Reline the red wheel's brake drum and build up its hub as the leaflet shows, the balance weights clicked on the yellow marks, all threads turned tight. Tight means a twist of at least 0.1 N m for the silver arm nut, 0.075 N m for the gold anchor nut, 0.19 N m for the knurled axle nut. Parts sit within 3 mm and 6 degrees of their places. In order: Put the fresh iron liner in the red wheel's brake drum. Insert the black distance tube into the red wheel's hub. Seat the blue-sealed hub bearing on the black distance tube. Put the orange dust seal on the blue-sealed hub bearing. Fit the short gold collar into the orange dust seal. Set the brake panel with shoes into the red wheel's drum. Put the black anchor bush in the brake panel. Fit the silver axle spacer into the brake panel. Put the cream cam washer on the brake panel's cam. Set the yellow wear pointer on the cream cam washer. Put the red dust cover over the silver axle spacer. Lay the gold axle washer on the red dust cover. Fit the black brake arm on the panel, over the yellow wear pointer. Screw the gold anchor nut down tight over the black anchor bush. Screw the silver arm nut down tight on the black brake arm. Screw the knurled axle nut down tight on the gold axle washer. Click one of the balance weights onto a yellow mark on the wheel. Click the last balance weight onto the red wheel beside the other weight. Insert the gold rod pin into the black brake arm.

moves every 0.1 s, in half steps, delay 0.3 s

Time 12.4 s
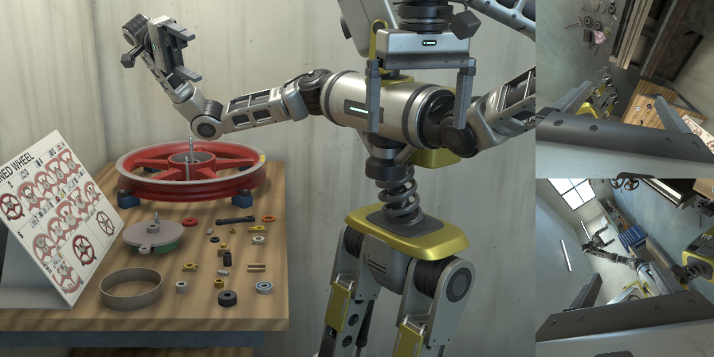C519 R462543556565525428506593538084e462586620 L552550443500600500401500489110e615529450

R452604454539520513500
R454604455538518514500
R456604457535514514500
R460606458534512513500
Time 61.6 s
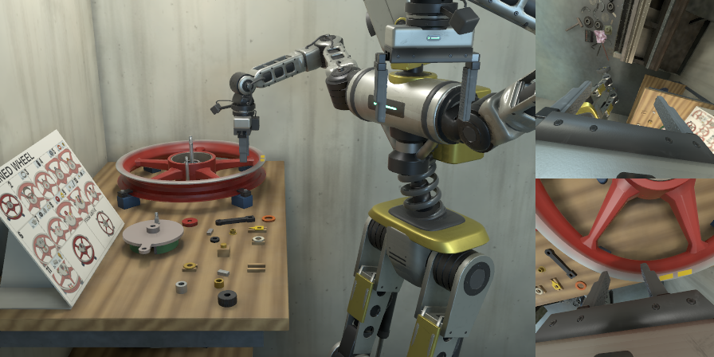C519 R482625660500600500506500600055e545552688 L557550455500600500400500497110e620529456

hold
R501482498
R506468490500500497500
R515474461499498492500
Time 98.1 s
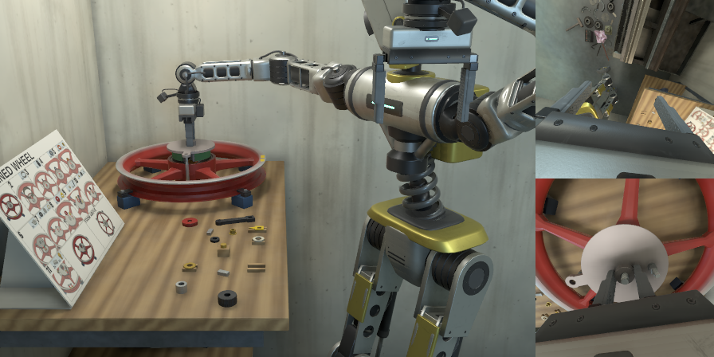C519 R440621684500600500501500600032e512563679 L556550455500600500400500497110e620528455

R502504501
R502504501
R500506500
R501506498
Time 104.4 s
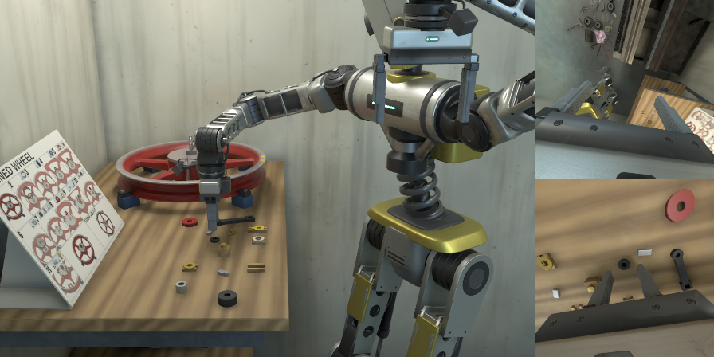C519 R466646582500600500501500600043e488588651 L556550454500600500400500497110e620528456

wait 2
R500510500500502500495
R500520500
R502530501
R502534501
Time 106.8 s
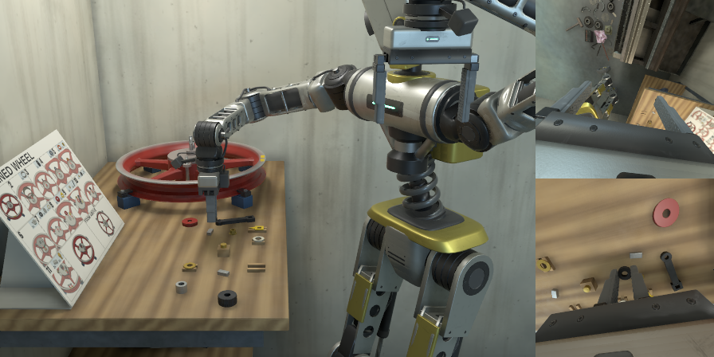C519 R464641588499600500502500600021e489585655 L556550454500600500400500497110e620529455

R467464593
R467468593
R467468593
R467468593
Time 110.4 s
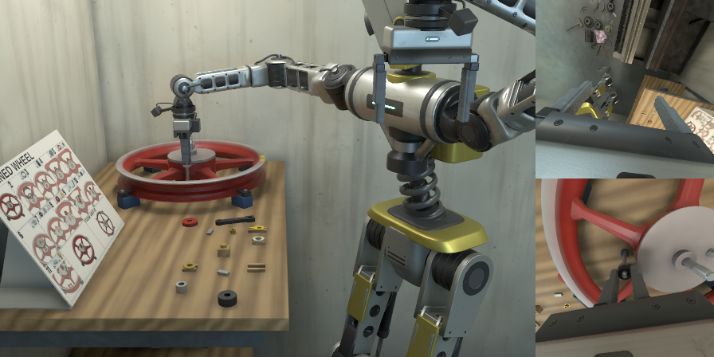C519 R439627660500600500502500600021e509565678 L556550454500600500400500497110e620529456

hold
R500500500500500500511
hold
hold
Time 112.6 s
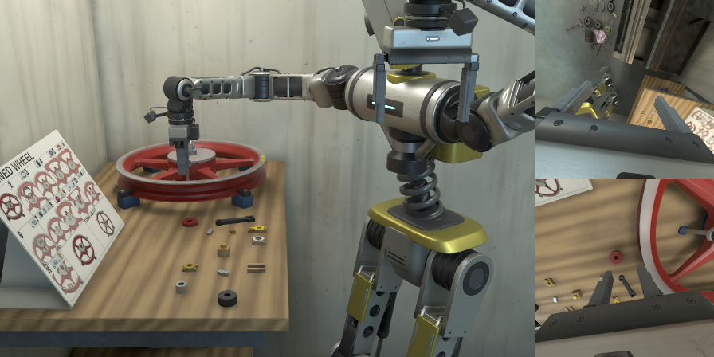C519 R444621614500600500502500600042e496573666 L556550454500600500400500497110e620528456

R511520398
R511520398
R512520400
R512520400
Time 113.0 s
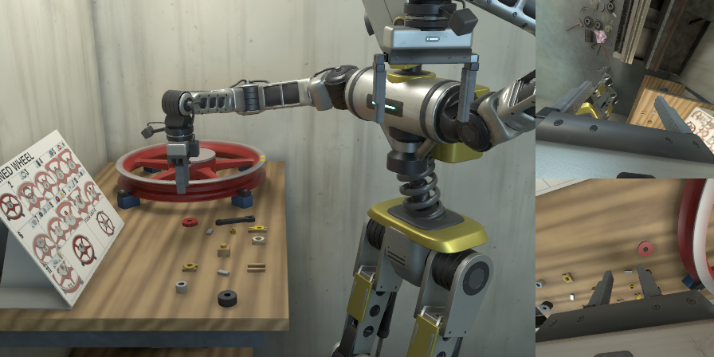C519 R446625594500600500502500600042e487580653 L556550454500600500400500497110e620528456

R511520398
R509520400
R509520400
R512522400
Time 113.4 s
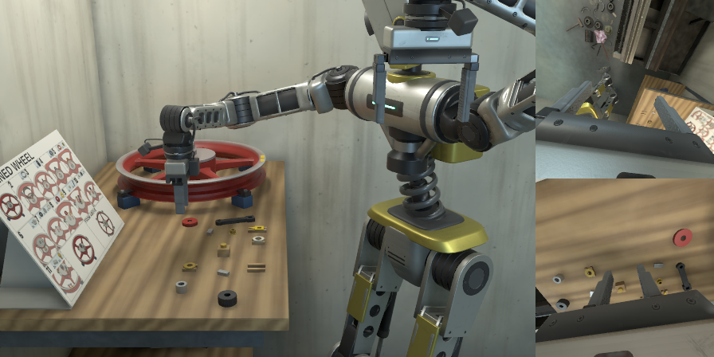C519 R449631569500600500502500600042e480585636 L556550454500600500400500497110e620528456

R512522400
R511522398
R511526401
R510530408
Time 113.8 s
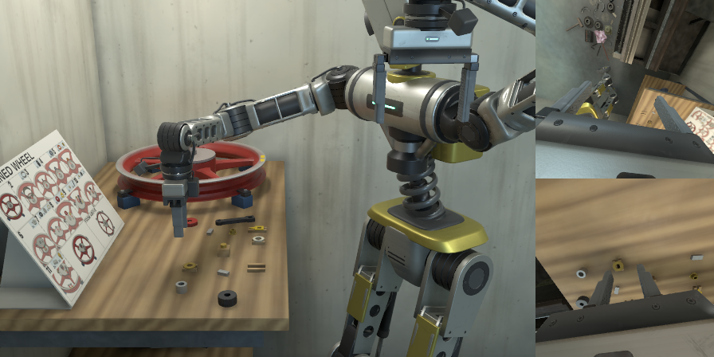C519 R451635547500600500502500600042e478588616 L556550454500600500400500497110e620528456

R508532420
R506530444
R501524472
R499514492
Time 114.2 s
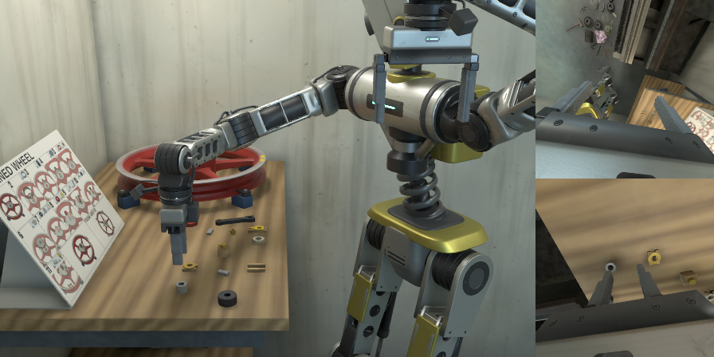C519 R453641526500600500502500600042e481588594 L556550454500600500400500497110e620528456

R501506498
hold
hold
hold
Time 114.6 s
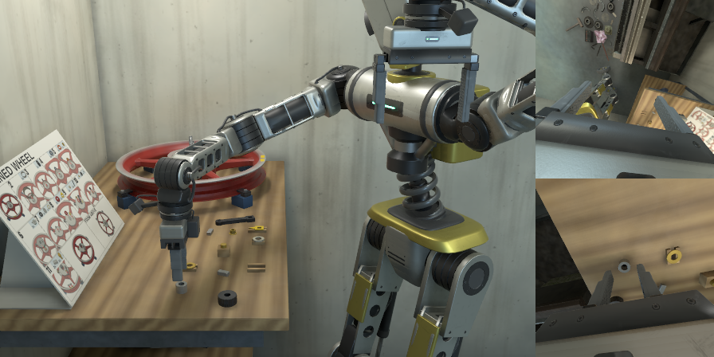C519 R454646520500600500502500600042e484589585 L556550454500600500400500497110e620528456

R500510500
R501522498
R501530498
R501534498
R500528500
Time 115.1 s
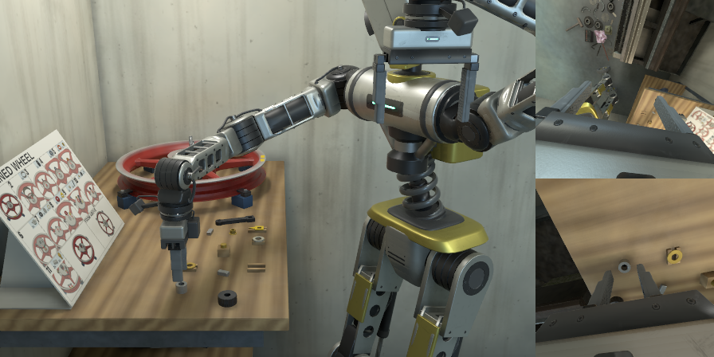C519 R454646520500600500502500600042e485589586 L556550454500600500400500497110e620528455

R500516500
R500508500
hold
hold
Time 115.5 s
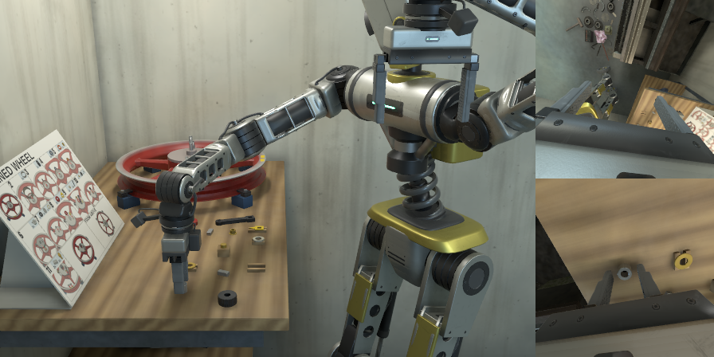C519 R454653520500600500502500600042e486592584 L556550454500600500400500497110e620528455

R500498500500500500460
R500498500500500500460
R500500500500500500460
R500500500
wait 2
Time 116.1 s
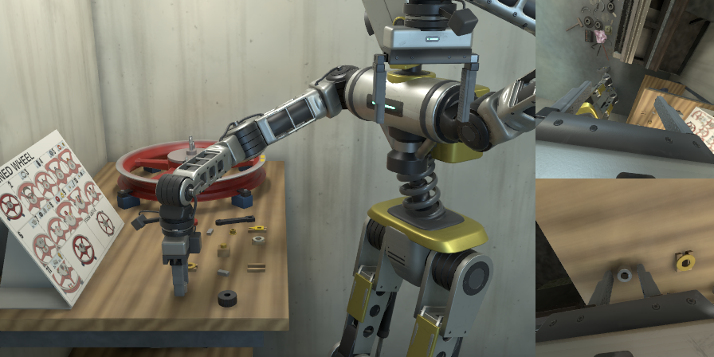C519 R454654520500600500502500600042e486592584 L556550454500600500400500497110e620528455

R500500500500500500460
hold
hold
hold
R499478502
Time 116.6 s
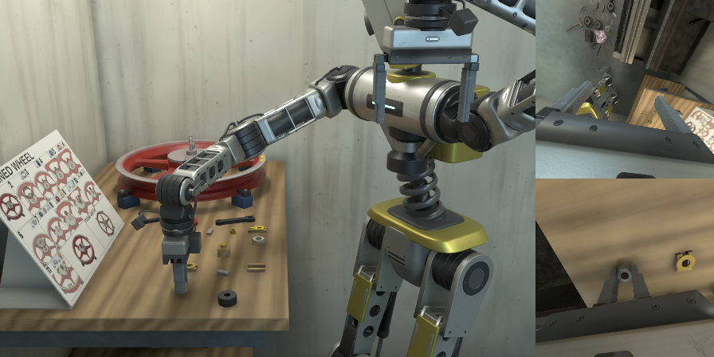C519 R454654520500600500502500600023e486592584 L556550454500600500400500497110e620528455

R498458509
R496446539
R494444571
R492450593
R491460603
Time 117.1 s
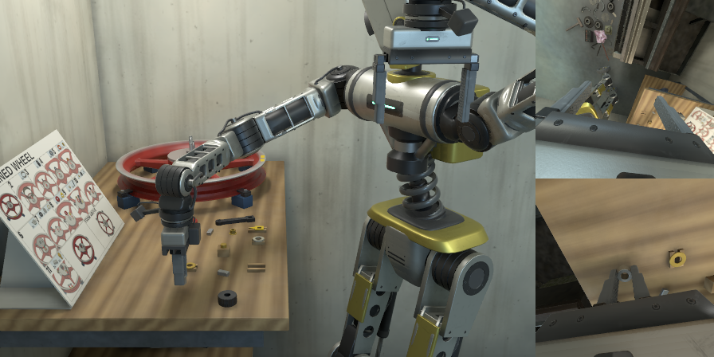C519 R454649521500600500501500600023e485590586 L556550454500600500400500497110e620528455

R490468607
R490472607
R491474608
R491474608
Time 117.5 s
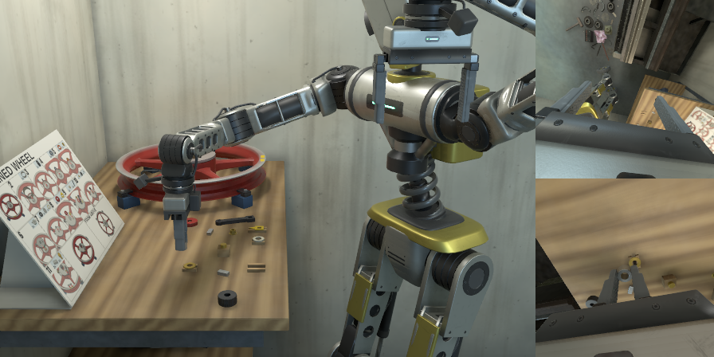C519 R452638542499600500502500600023e479589607 L556550454500600501400500497110e620529455

R490474607
R490476607
R490476607
R490474607
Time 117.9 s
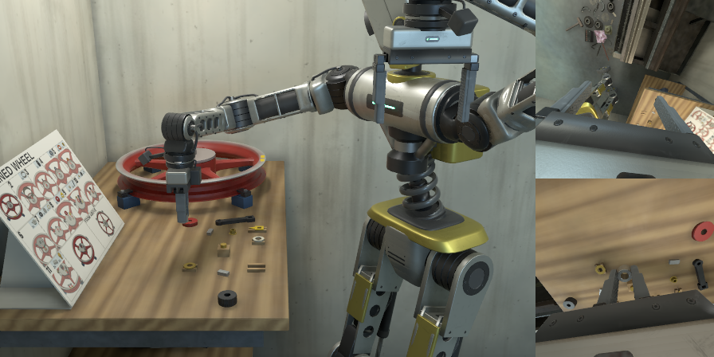C519 R450632563499600500502500600023e479587629 L556550454500600501400500497110e620529455

R490474607
R490476607
R490474607
R490474607
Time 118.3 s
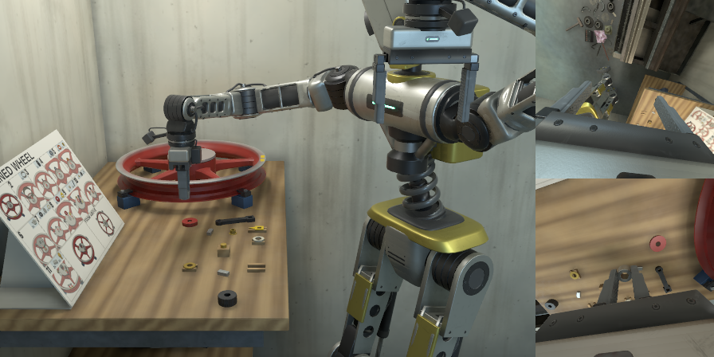C519 R448627586500600500502500600023e484582648 L556550454500600501400500497110e620529455

R491474606
R491474606
R490474607
R490476607
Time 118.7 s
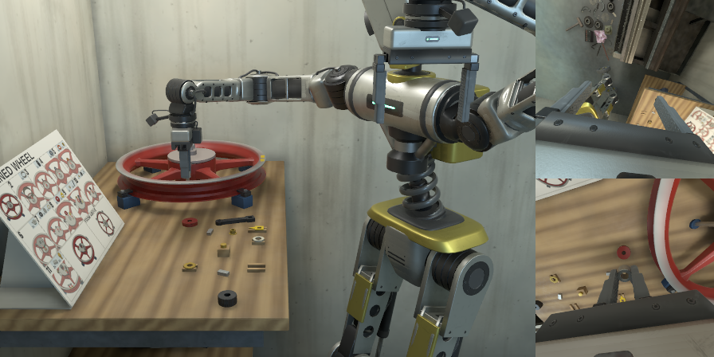C519 R446621613500600500501500600023e494575664 L556550454500600501400500497110e620529455

R488476606
R490474604
R490474607
R490476607
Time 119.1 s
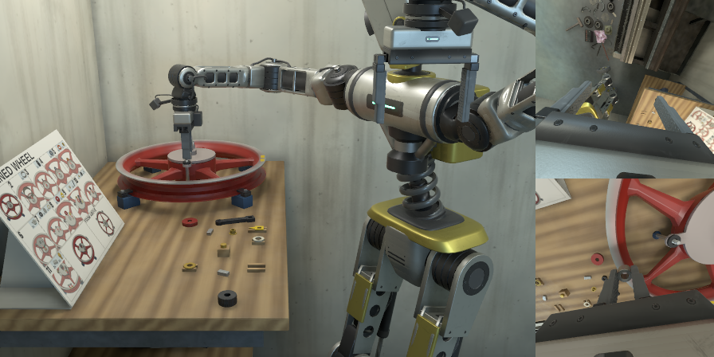C519 R444615637500600500501500600023e504568674 L556550454500600500400500497110e620529455

R490478607
R490480607
R491486603
R492494593
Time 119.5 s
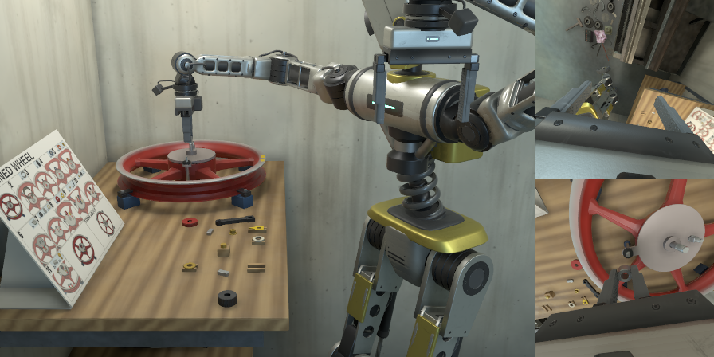C519 R442610660500600499501501600023e511564679 L556550454500600500400500497110e620529455

R494508566
R495518533
R498518511
R499510502
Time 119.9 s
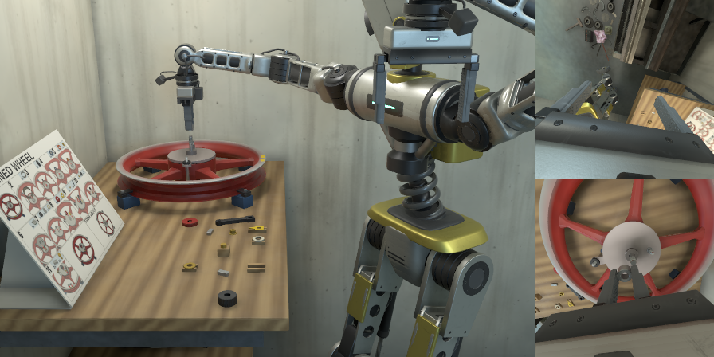C519 R440607682500600499502501600023e512563679 L556550455500600500400500497110e620529455

R500506500
hold
hold
R501500498
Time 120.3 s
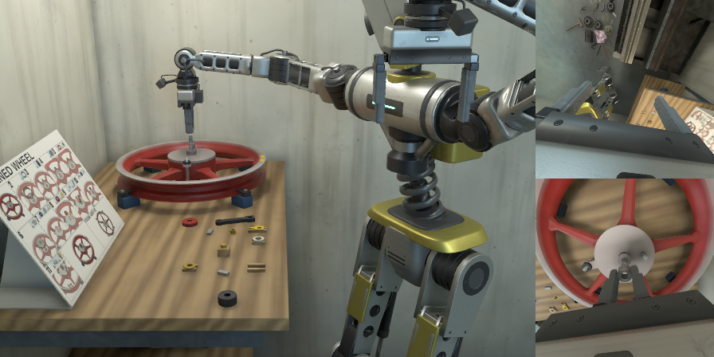C519 R440610684500600500502500600023e511563679 L556550454500600500400500497110e620529455

hold
R500500500
hold
hold
hold
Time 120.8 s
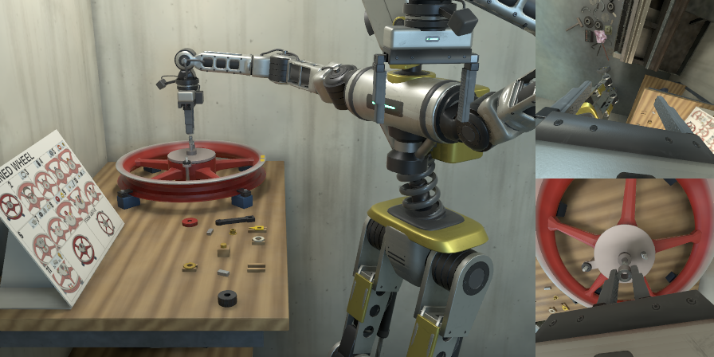C519 R440611684500600500502500600023e512563679 L556550454500600500400500497110e620528455

R501504498
R501506498
R500508500
R500510500
R500510500
R500510500
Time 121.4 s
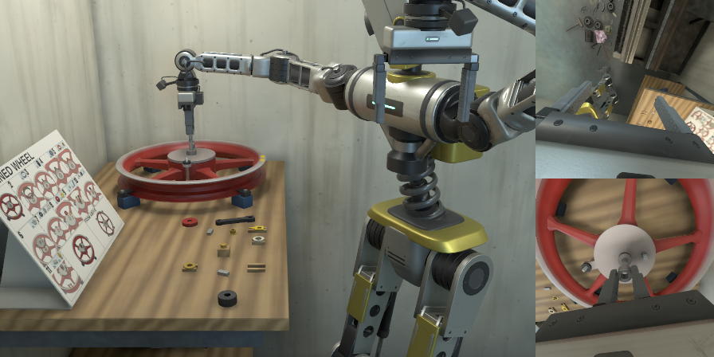C519 R440612684500600500501500600023e512563679 L556550454500600500400500497110e620528455

hold
hold
hold
R500512500
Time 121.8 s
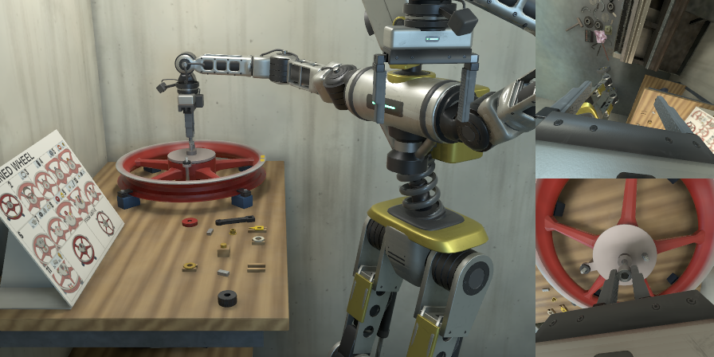C519 R440614684500600500502500600023e512563679 L556550454500600500400500497110e620528455

R500528500
R500534500
R500532500
R500524500
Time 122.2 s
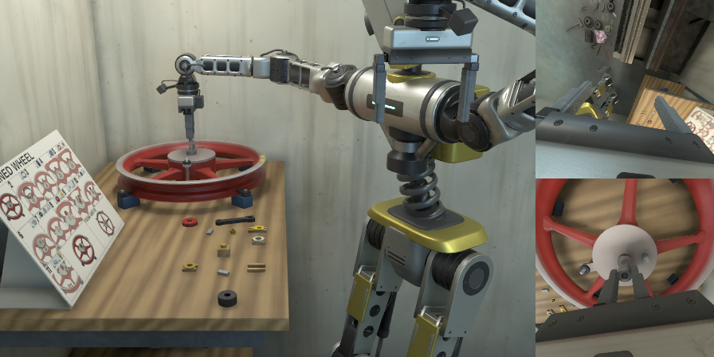C519 R440615684500600500502500600023e512563679 L556550454500600500400500497110e620528455

R500518500
R500514500
R500510500
R500506500
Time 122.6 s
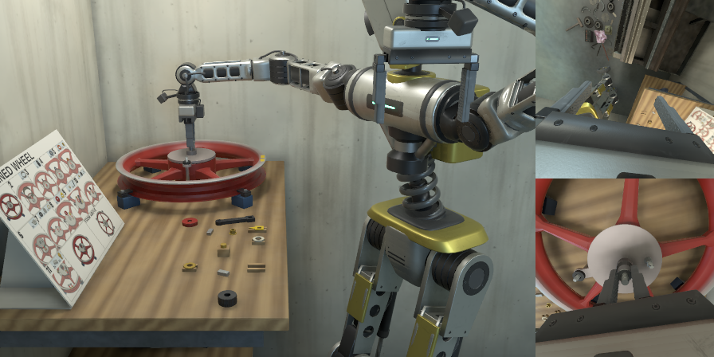C519 R440622684500600500502500600023e512563679 L556550454500600500400500497110e620528455

hold
hold
R500500500
hold
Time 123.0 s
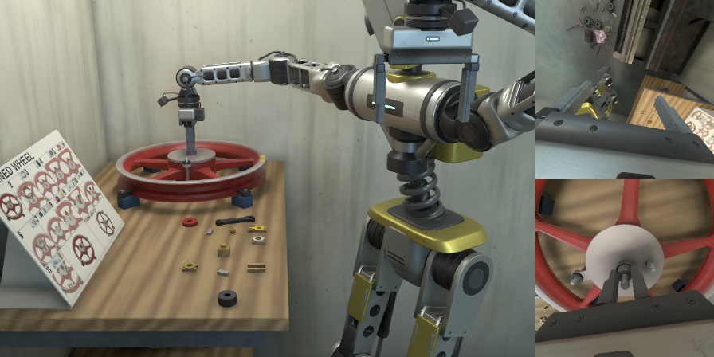C519 R440624684500600500502500600023e512563679 L556550454500600500400500497110e620528455

hold
hold
R499502502500500500510
hold
R500500500
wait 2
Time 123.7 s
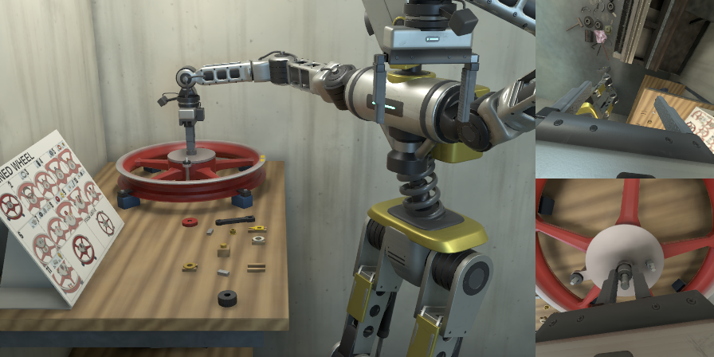C519 R440624684500600500502500600033e512563679 L556550454500600500400500497110e620529455

hold
R500480500
R501458498
R504430493
R509416484501500498513
R523444451
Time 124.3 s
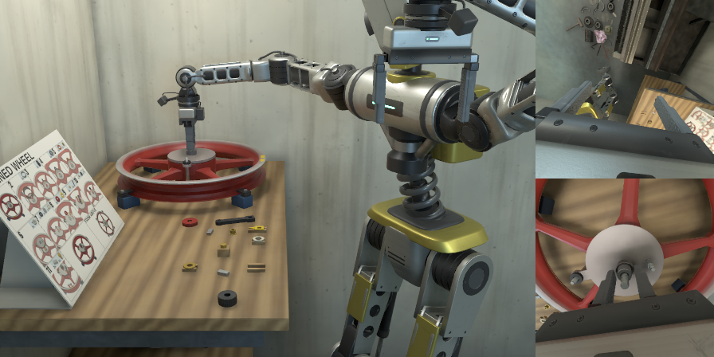C519 R440624684500600500501500600033e512563679 L556550454500600500400500497110e620528455

R541484419500500500500
R549510405
R551524404
R551532404
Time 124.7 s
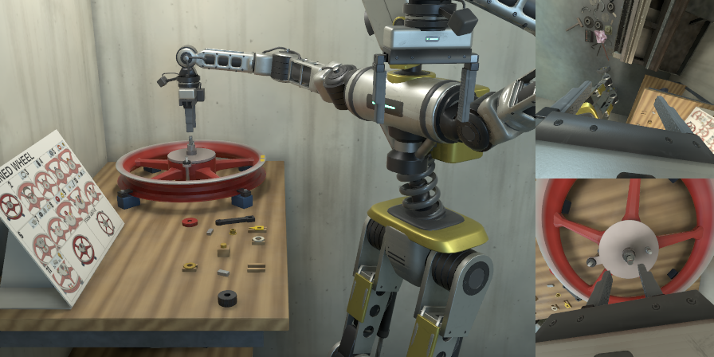C519 R441608681500600500502500600046e514561680 L556550454500600500400500497110e620528456

R551534404
R549536403e502504501
R549536405e491512498
R548534404
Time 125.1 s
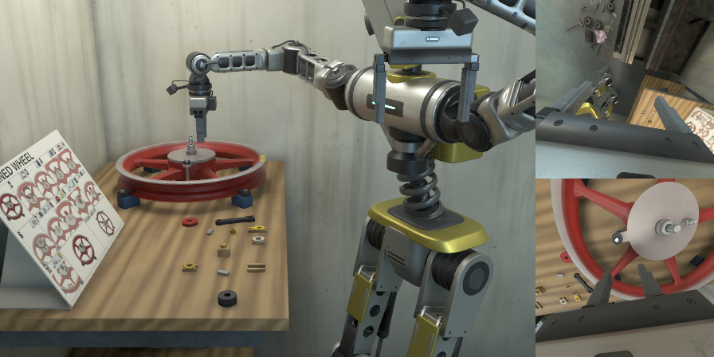C519 R453612658500600501501499600046e521556683 L556550454500600500400500497110e620528456

R548534404
R549534405
R548532407
R548532407
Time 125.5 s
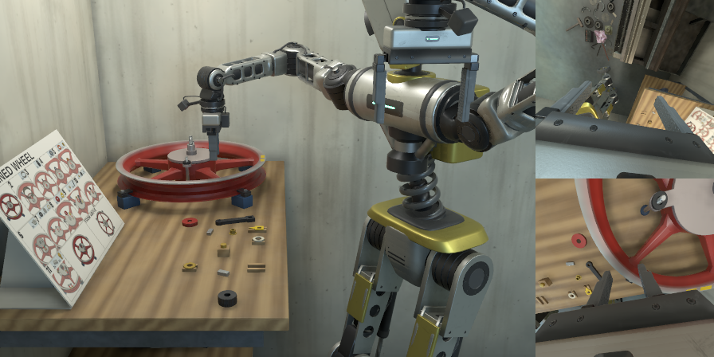C519 R462618640500600501502499600046e519558683 L556550454500600500400500497110e620528456

R548532407
R548534407
R548534407
R548536407
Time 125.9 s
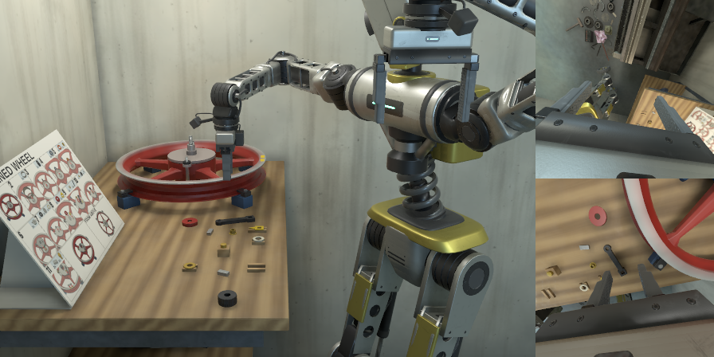C519 R474626617500600501501499600046e510564678 L556550454500600500400500497110e620528456

R546538410e445562429
R542542415
R538542422
R529538448
